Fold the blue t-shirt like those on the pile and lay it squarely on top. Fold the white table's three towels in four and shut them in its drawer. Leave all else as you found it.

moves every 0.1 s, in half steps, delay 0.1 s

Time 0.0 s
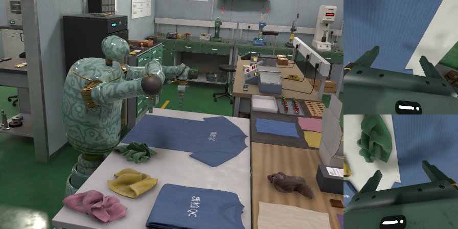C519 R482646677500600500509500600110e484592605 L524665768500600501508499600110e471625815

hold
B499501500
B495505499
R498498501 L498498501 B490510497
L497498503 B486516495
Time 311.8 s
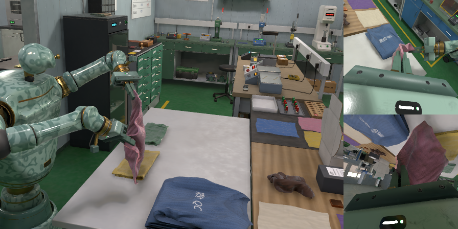C519 R470634541568562539428546552003e377607474 L469600576545554429417495444003e430584685

R479472460483498514500 L494514492488514495500
R481472461482496513500 L492514491488514492500
R480480467482496513500 L492516491488514492500
R481490474480498514500 L491520489488514495500
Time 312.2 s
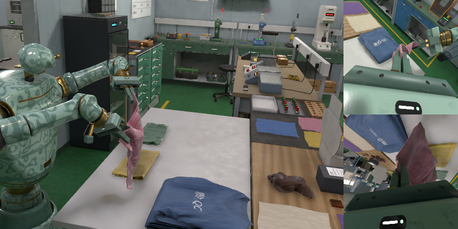C519 R465628532560574531422545544003e375600474 L468604574540544419412495454003e433593688

R482494476480498514500 L494522490488514495500e506530508
R482496476480498514500 L494524490488514495500
R482496476482496513500e503474510 L493524488488514495500
R482492476482496513500 L493522488489514493500
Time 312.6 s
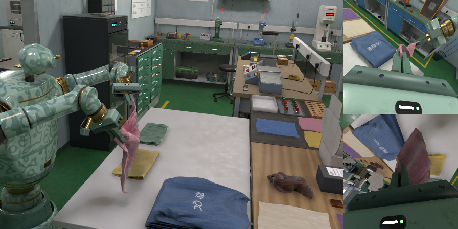C519 R462627527552582522418542537003e375597475 L467608572534537413408494462003e434598689

R481492474482498513500 L493522488489514493500
R481496474480498514500 L494524490488512495500
R484496474480498514500 L494522490486512493500
R482494476480496514500 L492522491488514492500
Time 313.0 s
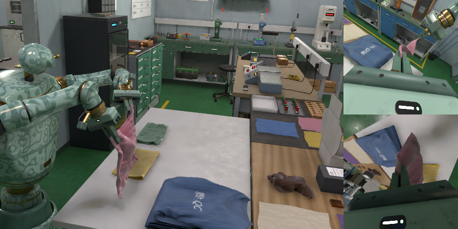C519 R458626521543590511412538529003e375591477 L466614569526527407404496472003e435607690

R481492477482496513500 L491522489489514493500
R481492474482498513500 L494522487488512495500e505520493
R481494474480498514500 L499520480486508493500e503462485
R483492477483498514500e501484507 L494520490488512495500e493410480
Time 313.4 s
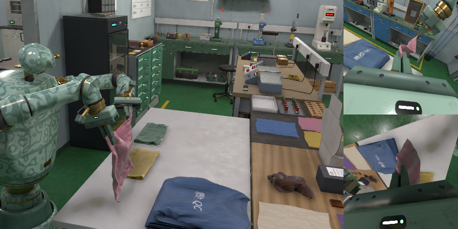C519 R454625516534594499409533523003e376587479 L465619566518518403402498481003e436608689

R487494485489498509500e502488509 L489514499495512497500e490424485
L485512504e495464494
Le497484497
hold
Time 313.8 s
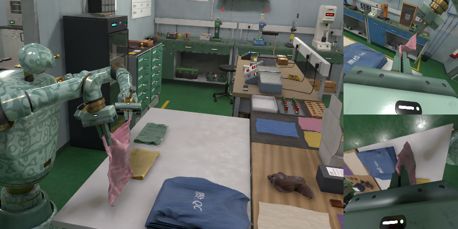C519 R452624513529596494407530520003e376586480 L464621565513514402401499487003e435599687

hold
hold
hold
hold
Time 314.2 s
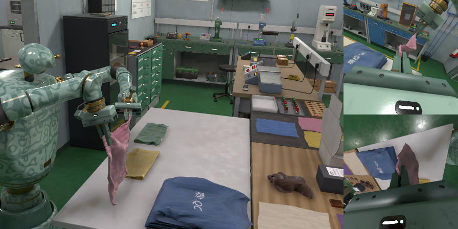C519 R452624513529596494407530520003e376586480 L464621565513514402401499487003e435598687

hold
hold
R500498500
hold
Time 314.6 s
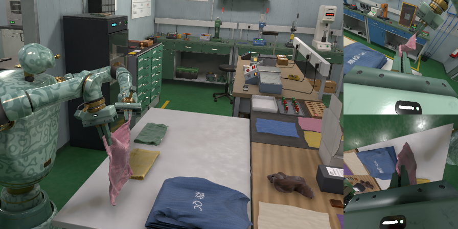C519 R452624513529596494407530520003e376586480 L464621565513514402401500487003e435598687

hold
hold
hold
hold
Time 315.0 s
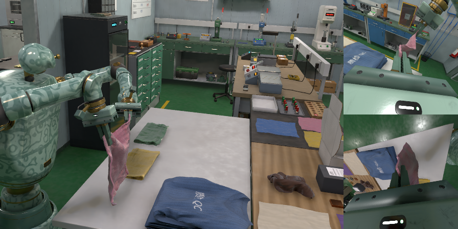C519 R452624513529596494407530520003e376586480 L464621565513514402401499487003e435598687

hold
hold
hold
hold
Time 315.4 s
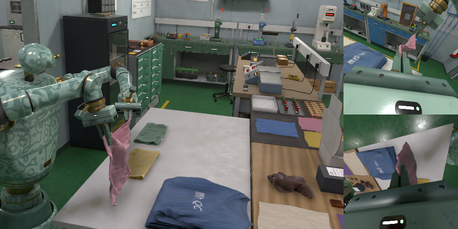C519 R452624513529596494407530520003e376586480 L464621565513514402401499487003e435598687

hold
hold
hold
hold
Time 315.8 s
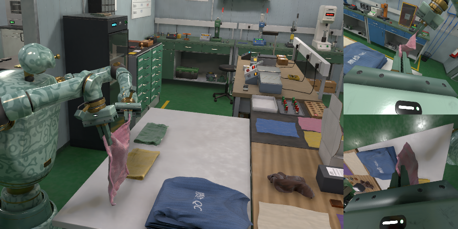C519 R452624513529596494407530520003e376586480 L464621565513514402401500487003e435598687

hold
hold
hold
hold
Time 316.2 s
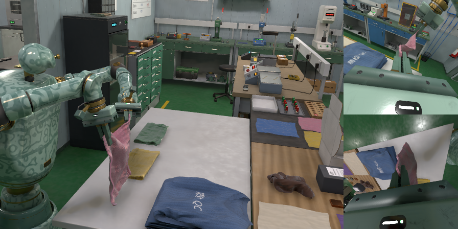C519 R452624513529596494407530520003e376586480 L464621565513514402401500487003e435598687

R499506498 L498504501499504498500
R499514496 L500510503499506498500e498476488
R498526491e500506497 L501518504500510500500e499470483
R498532488e495518488 L502524506500514500500e500474479
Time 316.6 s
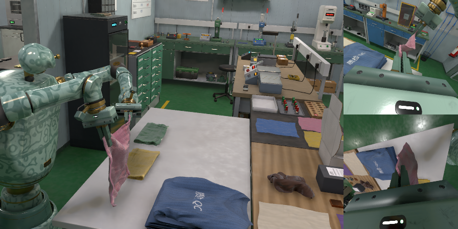C519 R452625513529596494407530520003e376587479 L464622566511513401401500489003e435596686

R495540491500500503500e497516490 L501532507500516500500e504492481
R489546493501500504500e498524488 L498540507502516499500e507510489
R482546500501498507500 L491548508e510536502
R473542505502498509500 L482546507500504500500e507550518
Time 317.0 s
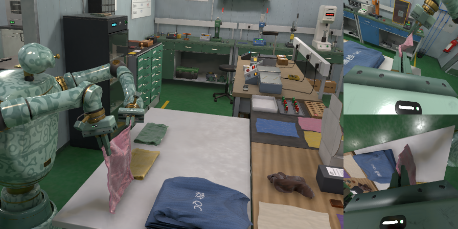C519 R451634511527596494406528520003e375590477 L464629567501514401400500499003e436595682

R462534508502500509500 L467538507e504550520
R455528509501500510500 L457532508500504500500
R452526509501500510500 L451528510
R452526509502500509500 L451528510500504500500
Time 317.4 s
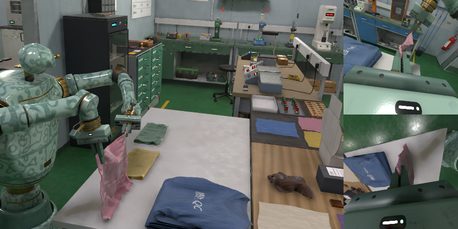C519 R445642512522597495405522520003e373593475 L459638569499514401400500501003e436604686

R452526509502500509500 L449526511
R452526509502500509500 L451526510500504500500
R452528509502500509500 L451528510500504500500
R455530509502500509500 L452530509500504503500
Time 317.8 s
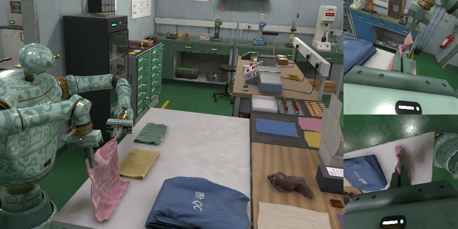C519 R435647514516599496404517521003e369595472 L449644571497514401400500503003e435612692

R457532508501500510500 L454532510501504504500
R458532509501500510500 L454534510502506506500e489546517
R458532509502500509500 L455534509e489544515
R457532508503500510500 L455534509502504506500
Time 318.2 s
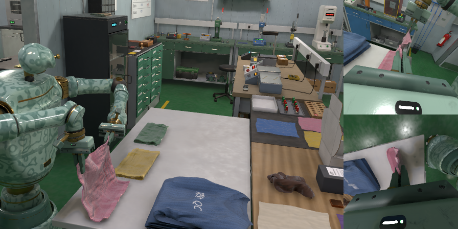C519 R426654516510599497403511521003e366598470 L439651573494515401400497506003e433622696

R457534508503500510500 L455534509502504506500
R460532508502500509500 L455534509504504505500
R462530508501500507500 L458532506503504503500
R465526506501500507500 L464526507501504504500
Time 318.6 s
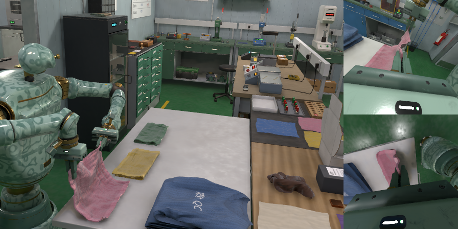C519 R417661518504600499402504521003e364601469 L430658575491516402400494508003e431629698

R474520503501500507500 L473520505
R483512504 L481514503501502502500
R490504503 L488506502501502502500
hold
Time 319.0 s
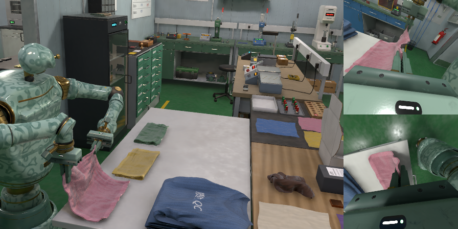C519 R412666519500600500402500521003e362603468 L424663576490517402401492509003e429635700

hold
R500500500 L500500500
hold
R500500500501500502500
L500498500501500502500
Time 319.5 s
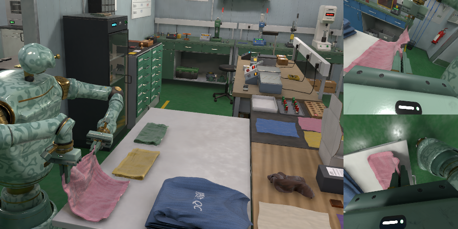C519 R412666519500600500402500521003e362603468 L424663576489517402401491510003e429634699

R503500500500500503500 L502500499501500504500
R506502498500500503500 L504502499502500509500
R510504497501500504500 L507504499505502512500
R512506495502500506500 L507504499506502513500
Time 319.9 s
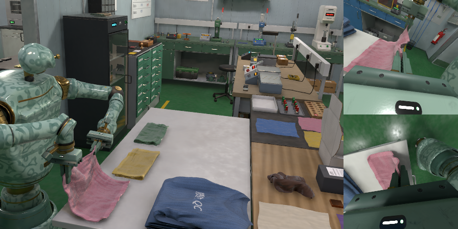C519 R412666519499600500402499521003e363603468 L425663576489518402401488509003e429633699

R512506495502500506500 L507504496507502515500
R512504495500500506500 L507504496507502515500
R512504495500500506500 L510504497507502515500
R513506497501500507500 L509504498506500516500
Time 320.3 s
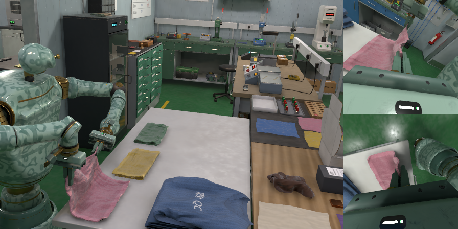C519 R415667518495600501402495521003e366603469 L426664575485521403403478510003e433626696

R513506497502500506500 L509504498506500516500
R513506497502500506500 L509504498506502516500
R512506495501500504500 L509504498507502515500
R512506495501500504500 L510504497507500515500
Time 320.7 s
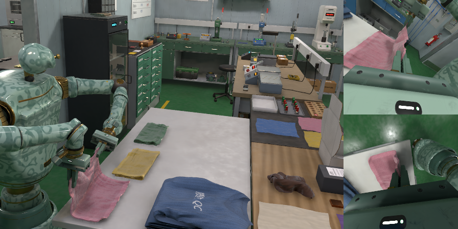C519 R418669517490600502403490521003e369603470 L429665575482523404406467509003e435620692

R512506498501500504500 L509504498507500515500
R512508498501500504500 L512506498509498514500
R513508497500500506500 L512506498510496512500
R513508497501500507500 L513508497510494512500
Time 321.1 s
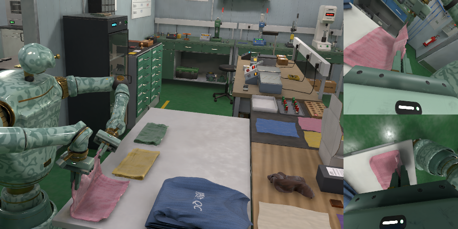C519 R421671516487599503403487521003e372604471 L431666574480527406410457507003e437615688

R513506497 L513508497510494512500
R512508498501500504500 L513508497510494512500
R512508498501500504500 L513506497510494512500
R513508497501500504500 L513508497510494512500
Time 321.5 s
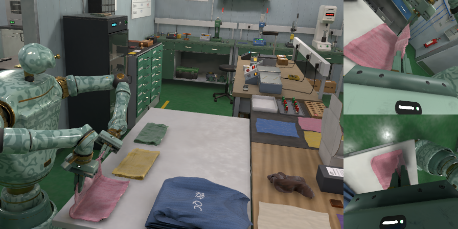C519 R423672516483599503404483521003e375605473 L434668574481532407414449500003e438611685

R513506497501500504500 L513506497510494512500
R512506498502500506500 L512508498510494512500
R512506498502500506500 L512508498510494512500
R512508495501500504500 L512508498510494512500
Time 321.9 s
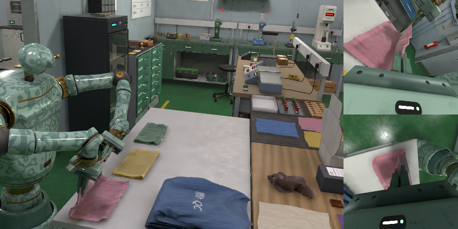C519 R426674515480598504404479521003e378606474 L437670573482537409419442492003e439607681

R513508497500500506500 L513506497510494512500
R512508498500500506500 L512508498510496512500
R512508498501500504500 L512508498512496511500
R510510497501500504500 L512506498512494511500
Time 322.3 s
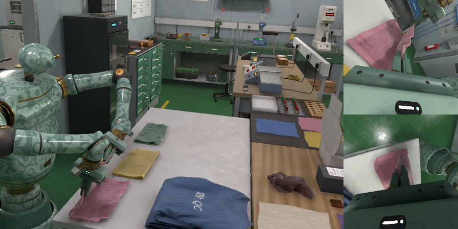C519 R429676514476597505405475521003e382606476 L440672572482542411425436485003e439602676

R510510497501500504500 L513506497510494512500e500484482
R510510497501500504500 L513508497510494512500e502492480
R512510498501500504500e515500511 L512508498510494512500
R510510497501500504500 L512508498511492509500
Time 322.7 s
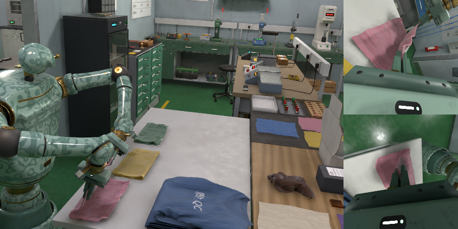C519 R431678513473596506406472520003e384608478 L442673572482547414431431477003e439599671

R510508499501500504500 L512508498511492509500e500492482
R510510499501500507500 L512510498511492509500
R512510498 L512510498511492509500
R510510497501500504500 L513510497511490509500e500494482
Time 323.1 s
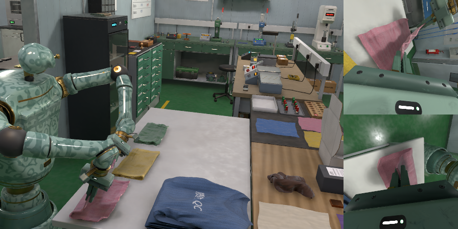C519 R434680513469595507407469520003e388609481 L445675571483552417438429468003e439596666

R509510498501500504500 L510512497511490509500e500496479
R509510498501500504500 L510512497511490509500e500496479
R512510498501500504500 L512512498511492509500e499492477
R510510497500500506500 L512512498511492509500e499494477
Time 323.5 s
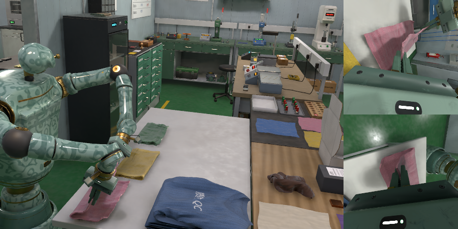C519 R436683512466594507408466520003e391610483 L448678570485557419445427459003e439595662

R510508497500500506500 L512510498511492509500e498492473
R509510498501500504500 L512510498511490509500e498492479
R509512498501500504500 L512510498512490508500e499498477
R512510498501500504500 L512512498512490508500e499498480
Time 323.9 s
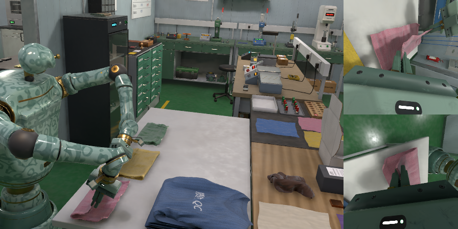C519 R439685512463593508410462520003e394612486 L450680570485562423453427451003e439593657

R512510498501500504500 L510510499511492509500e499498483
R509512498 L510512499511492509500e501506483
R509512498500500503500 L513510497511490509500e500502487
R509510498500500503500 L510512497511490509500e501506489
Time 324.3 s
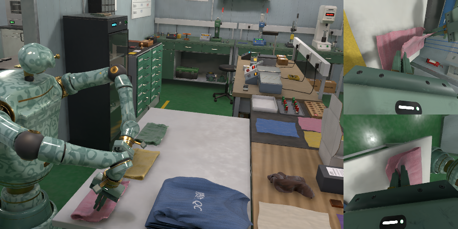C519 R441688511460591508411459519003e397615489 L453683570486567427461429442003e439594654

R509510498 L512514498511490509500e501508483
R512512498503500503500 L514518498512490508500e502510480
R512512498 L516520497512490508500e502512480
R506512498500500503500 L517520496511490507500e502514480
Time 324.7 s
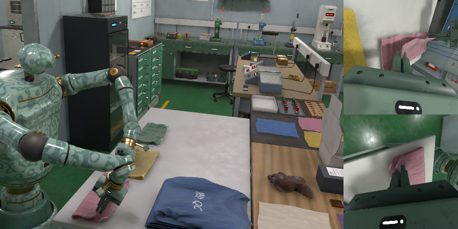C519 R443690510459591509411458519003e399617492 L456686569486572432470431434003e439595651

R502514499 L519520497511490507500e503518482
R498514501 L512522498510492505500e504520486
R497512500 L504524499505494503500e504520489
R497508500 L500522500e503518495
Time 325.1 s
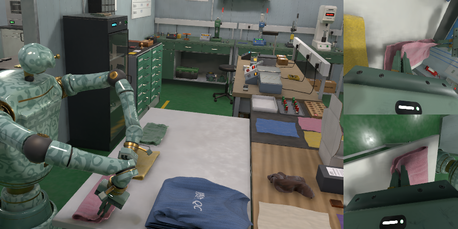C519 R444693510458590509412457519003e401620494 L459691568487576436477435427003e439599647

R497504500 L498516501e503514500
L498508501e504512505
L498502501501500502500
hold
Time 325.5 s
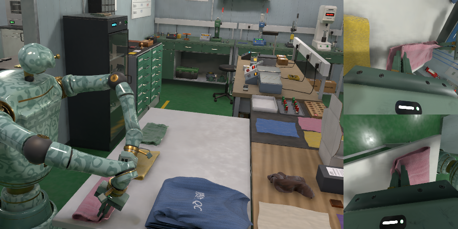C519 R444695510458590509412457519003e401620494 L459694568487576437479435427003e440602647

hold
R498500501
R498500501500500500512 L500500500500500500512
hold
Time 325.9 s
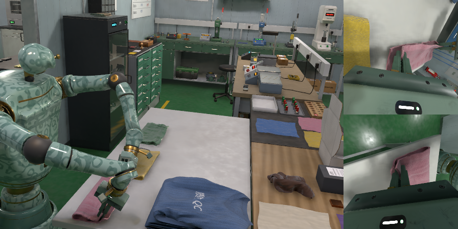C519 R444695510458590509412457519003e401620493 L459694568487576437479436427003e440602647

R500496500500500500514 L498496501500500500507
R503494500 L498494504
R506490500 L501492507e500496516
R509486498 L502488512e501496520
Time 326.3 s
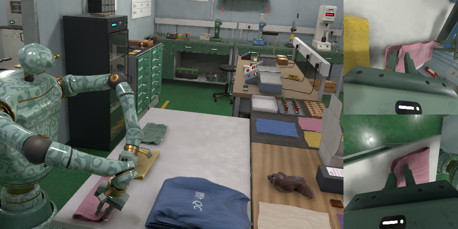C519 R444694510458590509412457519020e401620494 L459694568487576437479436427020e440601648

R513484497 L502486514e501496523
R520480496 L504482523e502494527
R526474497e514506520 L505478530e500488534
R526464497e514504520 L507470533e497482539
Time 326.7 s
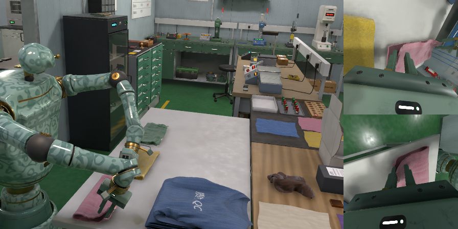C519 R447691509458590509412457519020e402619496 L460691571487576437479436426020e440601652

R523458496e511496519 L506462532e495478538
R512466498502500496500 L503466526504500499500e495478522
R501476502501498492504 L505476519509500498506
R493476501503498485500 L507476518514500498500
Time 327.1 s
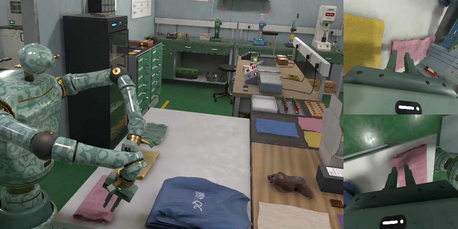C519 R452684509458590509412457519020e404619499 L461684578487577437479436426020e440596660

R491468502503500479500 L508468525519500497506e485458492
R488462505505500475500 L509460532523498496500e482452497
R488458507505498472506 L511458538525498495505e479450494
R490456506507498471500 L512456539527498495500e478450492
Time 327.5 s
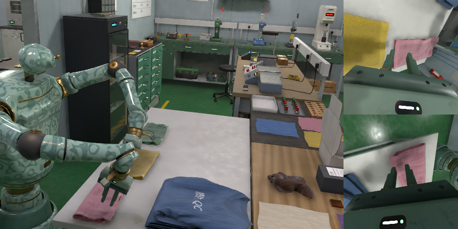C519 R451678509471595511406470518024e397614489 L464678583489584447478446418032e437588659

R487456506507498471500 L514454541527498495504e481458496
R478462505507498471500 L517458548525498495500e484468509
R470474505507498471503 L519468557521500498500e491484518
R464482504507500471500 L526476565519500497500e494494534
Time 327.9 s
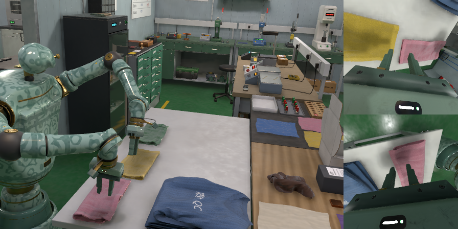C519 R447670511492599514402490515030e384610478 L467669592494593464478463410041e433579659

R459486504507500471500 L528480571516500497505e498502544
R456488503505498472500 L529482575514498498500e497506549
R457486505504498471503 L529482575514498498500e497508547
R457488505507498471500 L528482573514500498500e499512543
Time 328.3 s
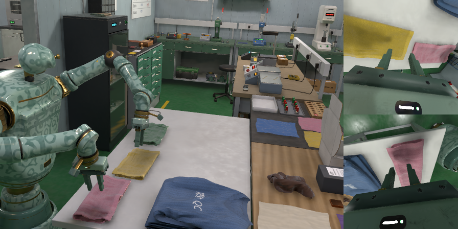C519 R440666511514597518402511514033e368612469 L473665606495597475478474406046e432578667

R456486503507498471500 L528482573516500497504e498512541
R456486503505498472500 L528482573515500496500e497512539
R457486505505498472503 L529484575515500496500e498514535
R457486505507498471500 L529482575514500498500e499516533
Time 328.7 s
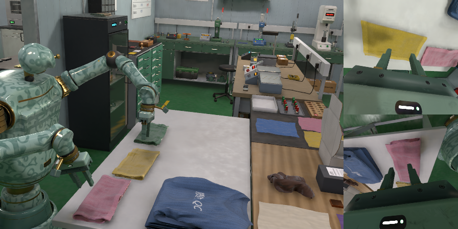C519 R431664512534592521406532514036e350615464 L479661622498599485478485404050e432581677

R456486503507498471500 L529482572514498498504e497516531
R459486504504498473500 L524484566513498497500e499514524
R466488503505498478500 L522486557512500498500e498512520
R474490503504498483500 L517490545510500499500e499508511
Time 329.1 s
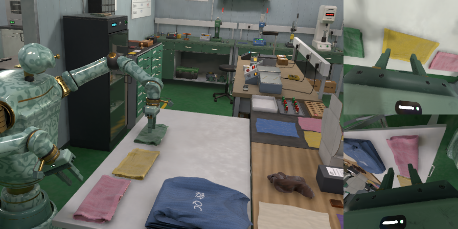C519 R422661514552582525415550514039e332616463 L485658637499600494479494402054e431584683

R481494503502498487500 L513492531507500499500e498506510
R490498501 L506496516
R497498500
hold
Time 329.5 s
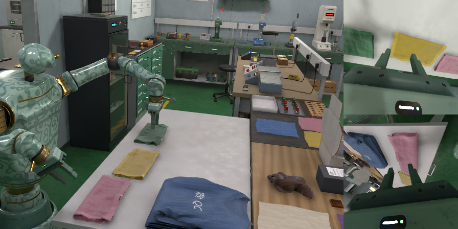C519 R418660514560576527420558514039e322617464 L488656644500600499479499402054e431586686

hold
hold
B497504500
B491511500
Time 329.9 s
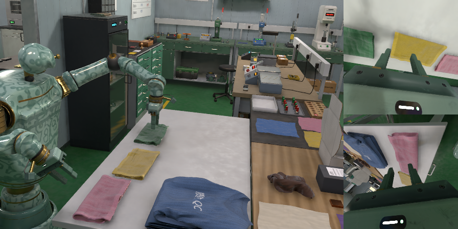C519 R418660514559576527420558514039e323617464 L488656644500600500479500402054e431586685

R497498503 B484519500
B477526501
B472532501
B469537500
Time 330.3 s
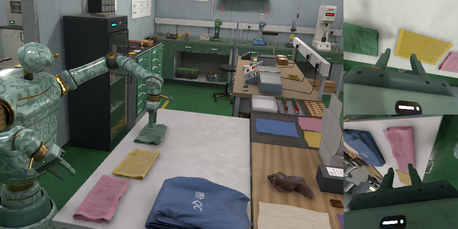C519 R414660522559576527419558514039e318617472 L484656652500600500479500402054e427586694

B466540500
B465541500
B465541501
B467539500
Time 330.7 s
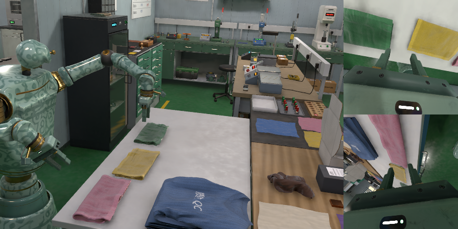C519 R404660541559576527419558514039e308617491 L473656671500600500479500402054e416586712

B471535500
B475529500
B481523501
B487515501
